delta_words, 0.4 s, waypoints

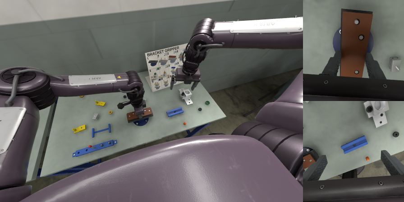R 175 444 377, 0 100 0, 100 0 -4, 110. L -78 589 289, 0 100 0, -29 0 96, 49. Base. Camera 677, 0 84 54, 100 0 0

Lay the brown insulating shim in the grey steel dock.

R right 0 L right 1 down 2 near 1 close 10 B500500500
